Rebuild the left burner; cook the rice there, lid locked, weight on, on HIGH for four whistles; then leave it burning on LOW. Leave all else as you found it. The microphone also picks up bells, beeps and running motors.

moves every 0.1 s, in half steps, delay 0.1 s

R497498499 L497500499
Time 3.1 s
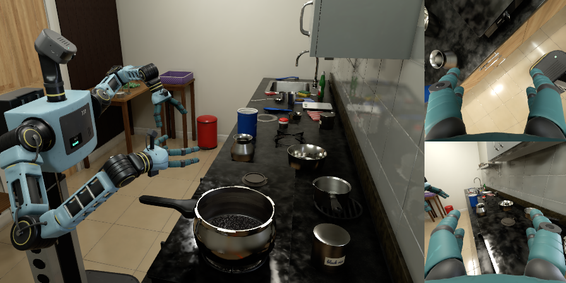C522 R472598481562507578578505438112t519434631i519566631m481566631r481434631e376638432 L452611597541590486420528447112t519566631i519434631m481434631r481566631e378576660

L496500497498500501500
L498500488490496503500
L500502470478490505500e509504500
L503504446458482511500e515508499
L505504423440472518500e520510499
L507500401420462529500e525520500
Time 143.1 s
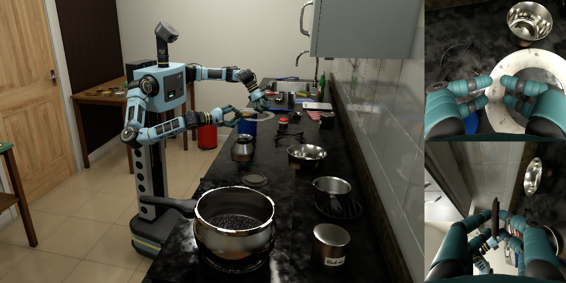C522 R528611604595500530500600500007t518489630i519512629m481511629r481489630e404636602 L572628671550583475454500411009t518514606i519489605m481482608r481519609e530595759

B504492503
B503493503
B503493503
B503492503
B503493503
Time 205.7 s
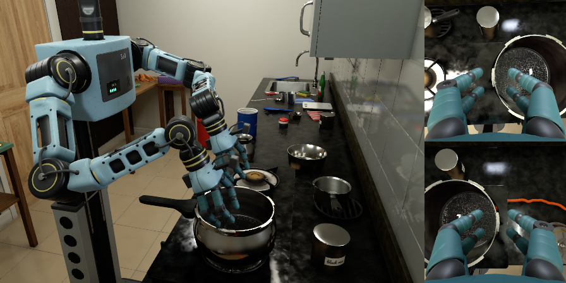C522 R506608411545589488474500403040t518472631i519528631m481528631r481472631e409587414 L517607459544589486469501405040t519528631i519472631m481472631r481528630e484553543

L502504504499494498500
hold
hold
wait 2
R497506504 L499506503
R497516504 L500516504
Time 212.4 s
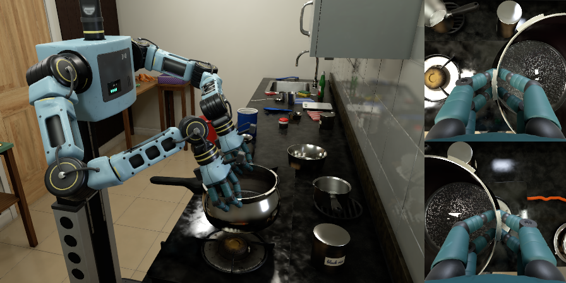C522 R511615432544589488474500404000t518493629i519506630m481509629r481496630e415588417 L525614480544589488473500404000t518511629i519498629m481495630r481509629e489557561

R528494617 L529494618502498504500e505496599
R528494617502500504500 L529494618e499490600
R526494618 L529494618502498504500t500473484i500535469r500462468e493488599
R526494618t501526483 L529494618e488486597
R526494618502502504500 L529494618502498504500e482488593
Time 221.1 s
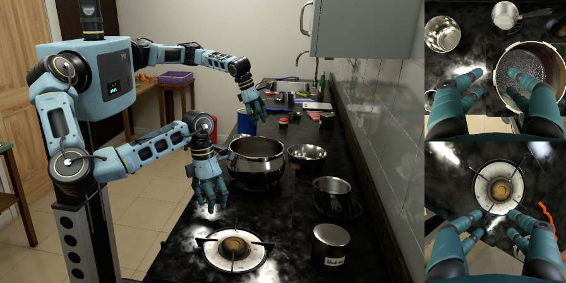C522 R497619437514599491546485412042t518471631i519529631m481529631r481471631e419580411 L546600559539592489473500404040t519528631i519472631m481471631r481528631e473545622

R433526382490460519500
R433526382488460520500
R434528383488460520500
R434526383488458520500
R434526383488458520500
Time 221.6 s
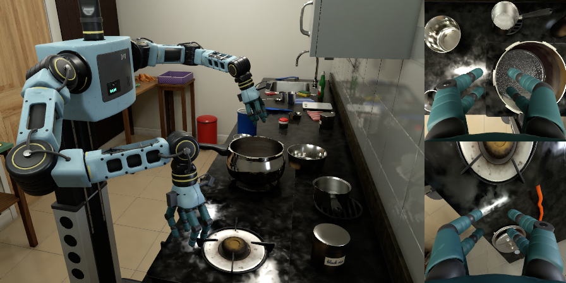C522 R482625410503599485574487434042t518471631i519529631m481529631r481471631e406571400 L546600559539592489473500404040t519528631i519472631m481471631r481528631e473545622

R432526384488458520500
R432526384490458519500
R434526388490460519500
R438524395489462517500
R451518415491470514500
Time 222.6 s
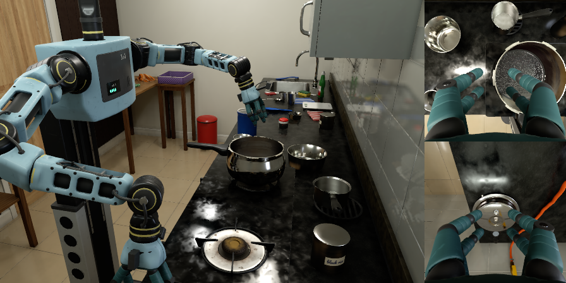C522 R462634372493596473597500474042t518471631i519529631m481529631r481471631e393558394 L546600559539592489473500404040t519528631i519472631m481471631r481528631e473545622

hold
R498498501
hold
hold
L499500498
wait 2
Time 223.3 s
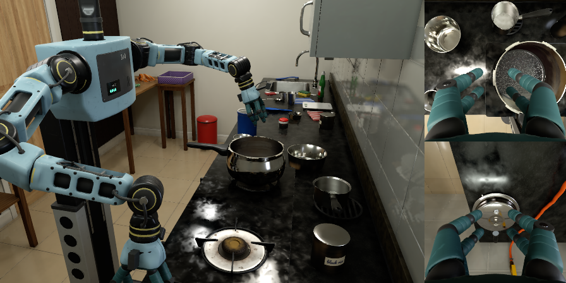C522 R462634372492596472597500475042t518471631i519529631m481529631r481471631e393558394 L546600559539592489473500404040t519528631i519472631m481471631r481528631e473545622

hold
L498498501
B500495500
B500485500
B500473500
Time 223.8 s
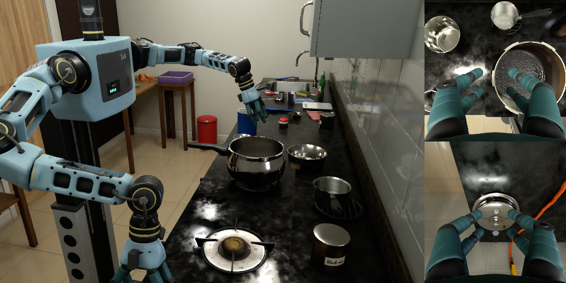C522 R462633372492596472597500475042t518471631i519529631m481529631r481471631e392558393 L546600558539592489473500404040t519528631i519472631m481471631r481528631e473545621

B500463500
B500454500
B500447500
B500442500
B500439499
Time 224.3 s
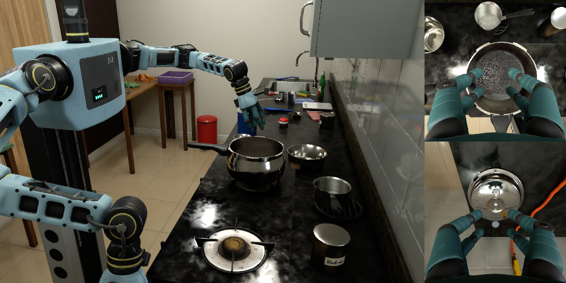C522 R456634350492596472597500475042t518471631i519529631m481529631r481471631e388558374 L540600536539592489473500404040t519528631i519472631m481471631r481528631e468545602

B499438499
B499440500
B500443500
B500448500
B500455500
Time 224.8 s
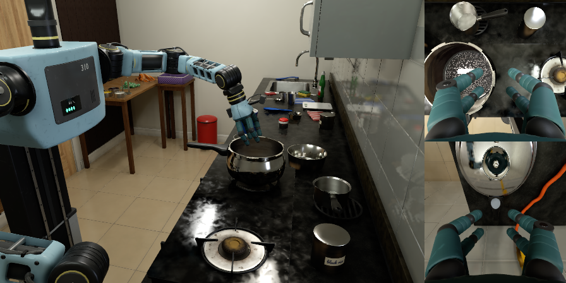C522 R448634322493596472597500475042t518471631i519529631m481529631r481471631e380558344 L533600508539592489473500404040t519528631i519472631m481471631r481528631e460545572

B500465500
B500475500
B500486500
hold
hold
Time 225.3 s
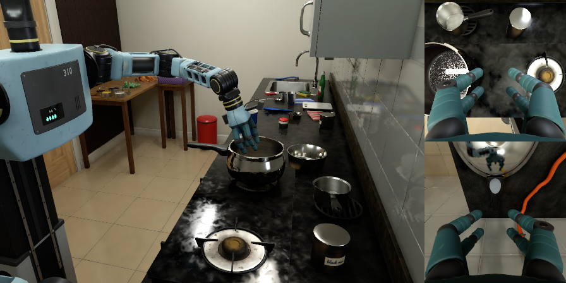C522 R444634306493596472597500475042t518471631i519529631m481529631r481471631e375558328 L529600492539592489473500404040t519528631i519472631m481471631r481528631e456545556

hold
hold
hold
R496510497t500495500i500505500m500505500r500495500
R497520499t500485500i500515500m500515500r500485500
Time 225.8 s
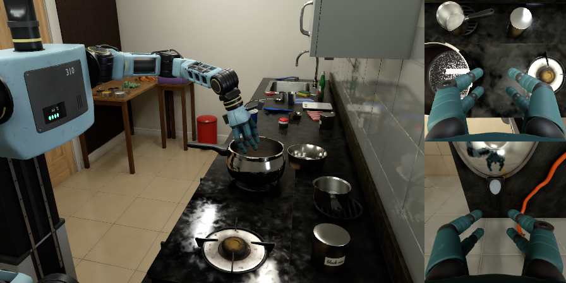C522 R445634307492596472597500475042t518471631i519529631m481529631r481471631e375558328 L529600493539592489473500404040t519528631i519472631m481471631r481528631e456545556

R497540504
R498554505
R499570507500502500500m500505500
R500576504
R497580504
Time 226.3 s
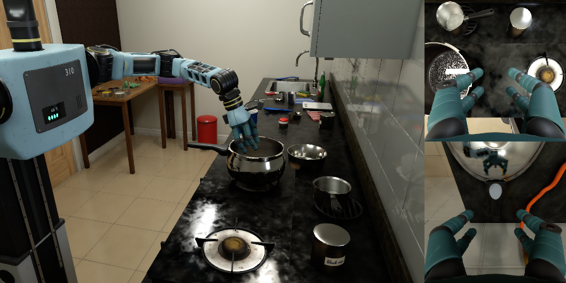C522 R445644307492596472597501474071t518456631i519543631m481543631r481457631e377563330 L529600493539592489473500404040t519528631i519472631m481471631r481528631e456545556

R499578503i500501500
R497576504499500498500
R498570505
R497558504
R497542504499502498500
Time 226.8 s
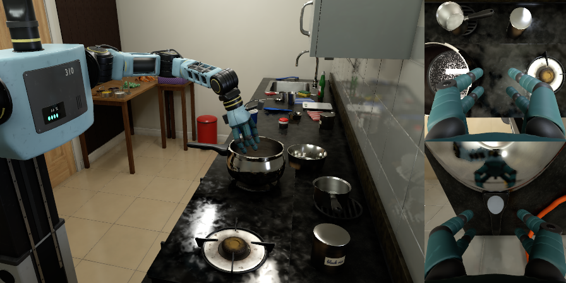C522 R445660307492596473596500474071t518456631i519544631m481544631r481457631e381572334 L529600493539592489473500404040t519528631i519472631m481471631r481528631e456545556

hold
hold
R498502501
hold
hold
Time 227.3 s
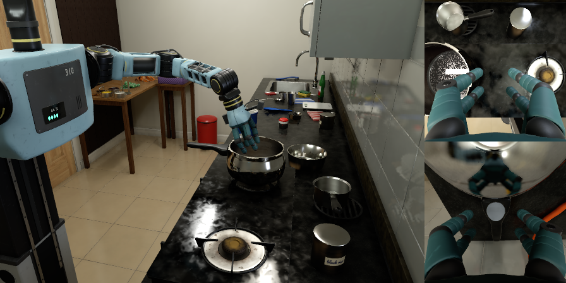C522 R445665308492596472596500473071t518456631i519544631m481544631r481457631e383575336 L529600493539592489473500404040t519528631i519472631m481471631r481528631e456545556

hold
hold
hold
R501498497
hold
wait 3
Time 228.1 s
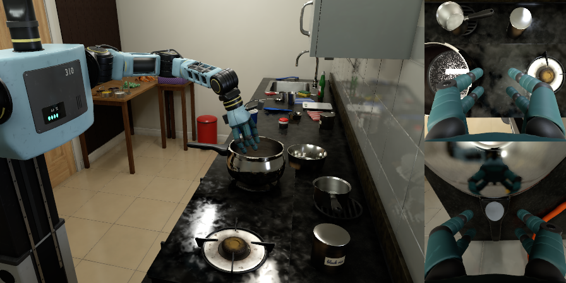C522 R445665307492596472596500473071t518456631i519544631m481544631r481457631e383575336 L529600493539592489473500404040t519528631i519472631m481471631r481528631e456545556

R498508501
R499518503
R499532503498498501500
R500538504
R499540503
R499536503t500505500i500495500m500495500r500505500
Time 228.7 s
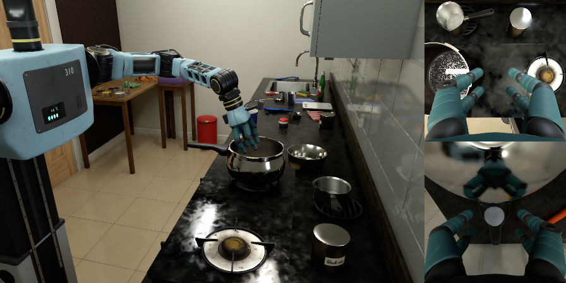C522 R445669307492596472596500473072t518456631i519544631m481544631r481457631e385578338 L529600493539592489473500404040t519528631i519472631m481471631r481528631e456545556

R498530501
R497522499t500505500r500505500
Rt500505500i500495500m500495500r500505500
Rt500505500i500495500m500495500r500505500
Rt500505500i500495500m500495500r500505500
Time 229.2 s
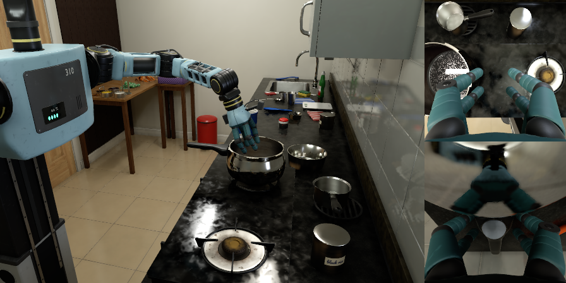C522 R445676307492596472596500474061t518462631i519539631m481539631r481462631e388581341 L529600493539592489473500404040t519528631i519472631m481471631r481528631e456545556

Rt500505500i500495500m500495500r500505500
Rt500505500i500495500m500495500r500505500
Rt501500500i500495500m500495500r500505500
Rt500499500i500495500m500495500r500505500
Ri500499500m500495500r500505500
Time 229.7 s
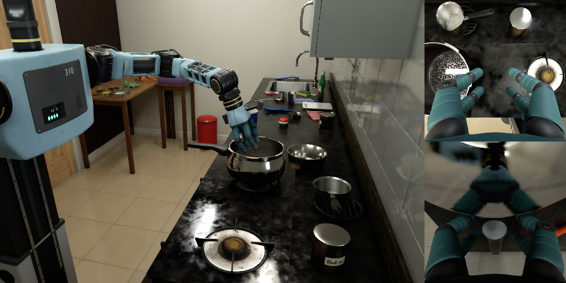C522 R445676307492596472596500474051t518466631i519533631m481532631r481468631e388581341 L529600493539592489473500404040t519528631i519472631m481471631r481528631e456545556

Rm500495500r500505500
Rm500495500r500501500
Rm500494500
Rt500507499i500489498m500489497r500511497
Rt500521495i500469490m500471489r500531489
Rt500532489i500454478m500457476r500546476
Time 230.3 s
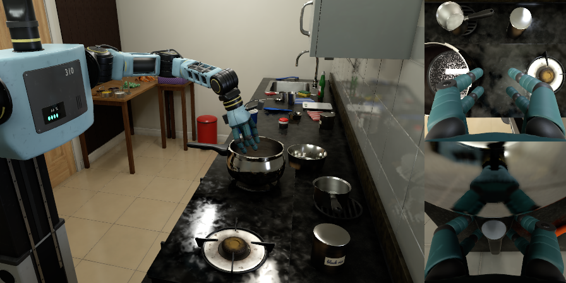C522 R445676307492596472596500474050t518465631i519532631m481526632r481472631e388581341 L529600493539592489473500404040t519528631i519472631m481471631r481528631e456545556

R497498504t500534487i500452473m500454471r500548471
Ri500452474r500547472
Rt500532488
hold
hold
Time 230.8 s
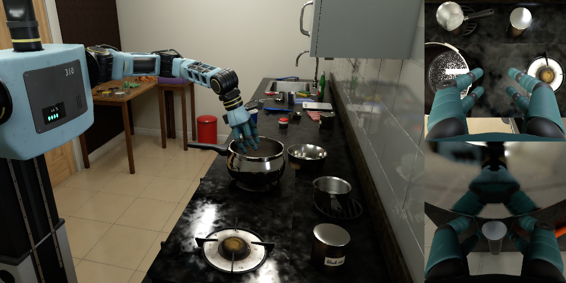C522 R445676307492595471596500474045t519469630i519530631m481525631r481474631e388581341 L529600493539592489473500404040t519528631i519472631m481471631r481528631e456545556

hold
hold
hold
R499494503
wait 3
R496492502
R496490502
R496484502
R499478503
R500468504
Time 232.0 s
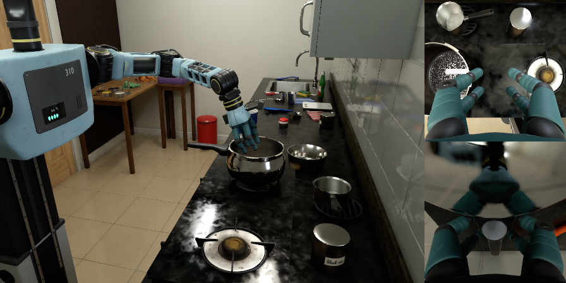C522 R445675307492595471596500474045t519469630i519530631m481525631r481474631e387581341 L529600492539592489473500404040t519528631i519472631m481471631r481528631e456545556

R499460507
R498446510
R499440512
R499436512
R502440512
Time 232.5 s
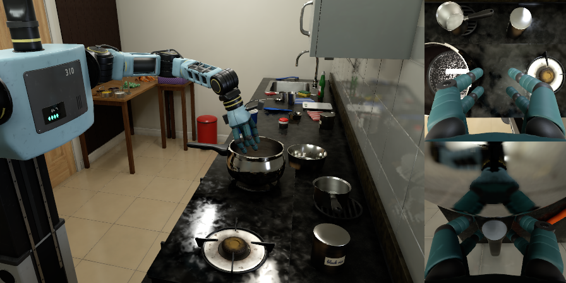C522 R445668308492595470596500474045t519469630i519530631m481524631r481474631e384577337 L529600492539592489473500404040t519528631i519472631m481471631r481528631e456545556

R501450511
R499464507
R498478505
hold
R499492503
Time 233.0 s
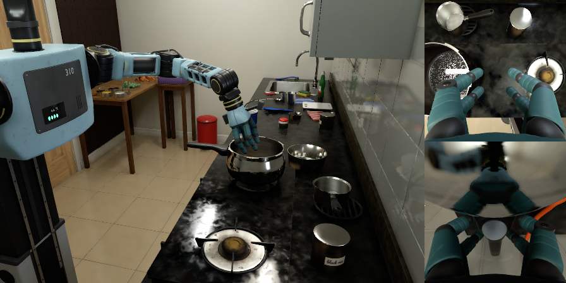C522 R446658310492595470596500474045t519469630i519530631m481524631r481474631e381573334 L529600492539592489473500404040t519528631i519472631m481471631r481528631e456545556

R499494503
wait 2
R498486505 L497500499
R500472509 L494500494
R500452513 L491500482
R502434517 L489498474
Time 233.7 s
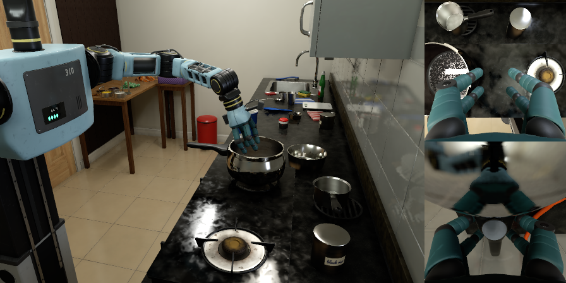C522 R446657310492595470596500474045t519469630i519530631m481524631r481474631e381572334 L529600492539592489473500404040t519528631i519472631m481471631r481528631e456545555

R503414523 L488498464
R506400528 L484498457
R509396538504504500500e497460481 L484498452
R512402548504508500500 L484498452
R519416562504514498500 L485500458
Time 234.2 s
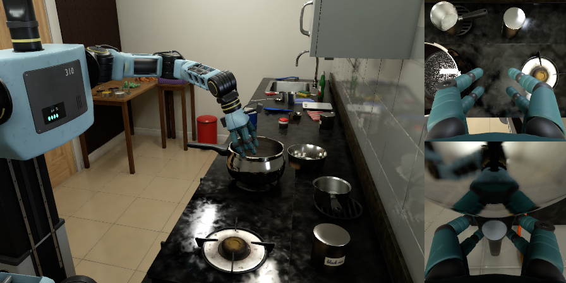C522 R447640315492595470596500473045t519469630i519530631m481524631r481474631e378565330 L527600484539592489473500404040t519528631i519472631m481471631r481528631e460546552

R525430577504520498500 L488500464
R533444593504526498500 L490500472
R539454604504532498500 L492498481
R541460612504534498500t499531489i501452473m501454471r501546472
R543464615505536497500
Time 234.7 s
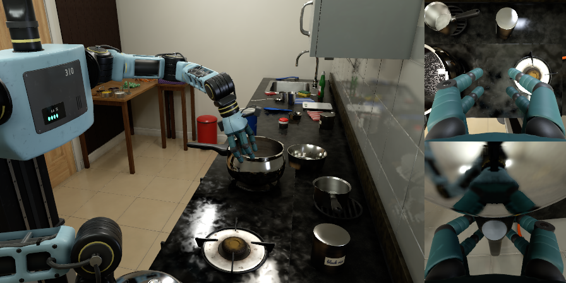C522 R453627330488595472591499460045t519469630i519530631m481524631r481474631e384567331 L525600476539592489473500404040t519528631i519472631m481471631r481528631e463547548

R541464616505536497500e576526532
R540464615505536497500e581504525
R540464615504536495500e584486521
R541464612504534495500e586478522
R541464612504534495500e586472527
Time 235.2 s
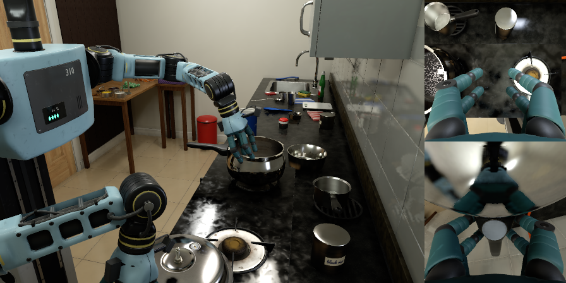C522 R460621352483596476579499439045t518469630i519530631m481525631r481474631e400572338 L525600476539592489473500404040t519528631i519472631m481471631r481528631e463547547

R541464612505534497500e586468529
R539464613505536497500e586462534
R539464613504536495500e583456538
R538462611504536495500e581450541
R540462610504536495500e579444547 L496498500
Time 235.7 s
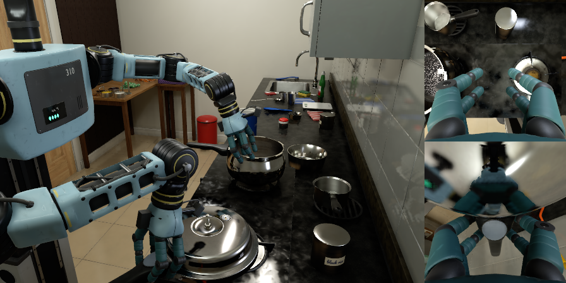C522 R470613378478596482560499420045t518469630i519530631m481525631r481474630e418566345 L525600476539592489473500404040t519528631i519472631m481471631r481528631e463547547

R540464610504536495500e575442551
R540464610504536495500e570436556
R535466601503532494500e561440556
R532468590503528494500e550454555
R524476567503522494500e531474542
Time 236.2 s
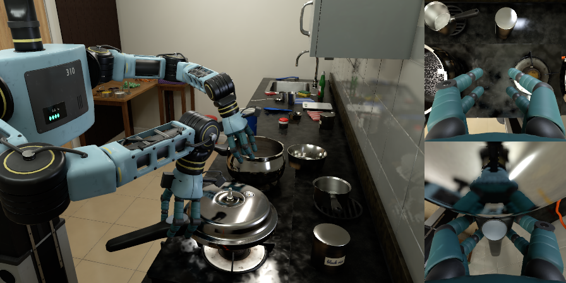C522 R478607398475596488539499408045t518469630i519530631m481525631r481474630e434554356 L525600476539592489473500404040t519528631i519472631m481471631r481528631e463547547

R515482546504516495500e518488529
R506490524e511492517
Re503498505
R498494501
R497494499502500495500
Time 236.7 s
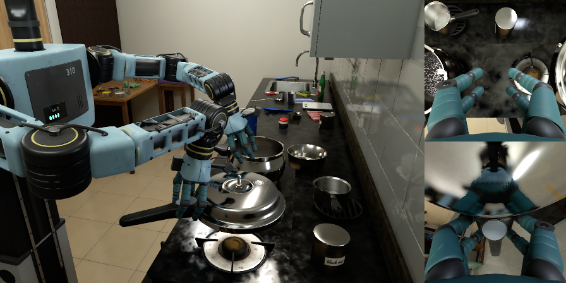C522 R482604411475596492527499404045t518469630i519530631m481525631r481474630e439550363 L525600476539592489473500404040t519528631i519472631m481471631r481528631e463547547

hold
R497496499502500495500
R497496499502500495500
hold
hold
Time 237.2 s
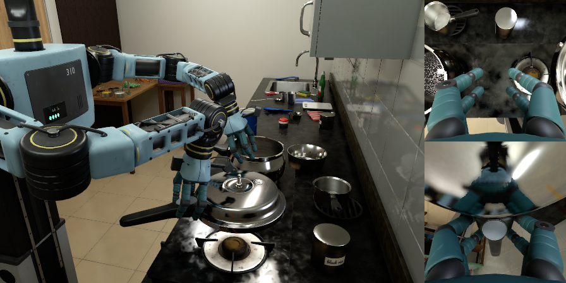C522 R482604411476597493527500404045t518469630i519530631m481525631r481474630e438550363 L525600476539592489473500404040t519528631i519472631m481471631r481528631e463547547

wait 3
R496496497 L495498498
hold
R496498497
hold
hold
Rt500531489i501452473m501454471r501546473
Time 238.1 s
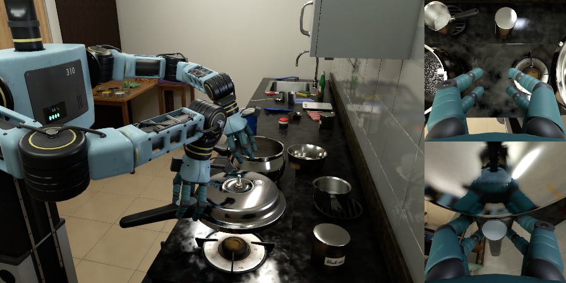C522 R482604410476597493527500404045t518469630i519530631m481525631r481474630e438550362 L525600476539592489473500404040t519528631i519472631m481471631r481528631e463547547

hold
B500502500
B500506500
R497494499 B500513500
B499521500
B499528500
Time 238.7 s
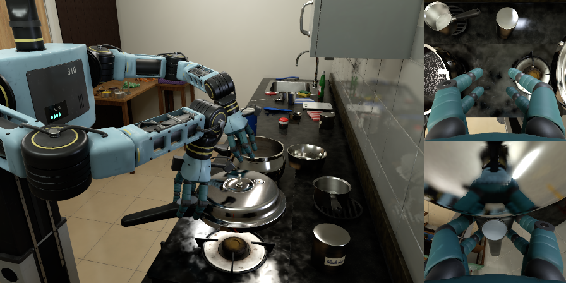C522 R483604412476597493527500404045t519469630i519530631m481525631r481474631e439550365 L525600477539592489473500404040t519528631i519472631m481471631r481528631e464547550

B499535500
B499541500
B498546500
B498551500
B498555500
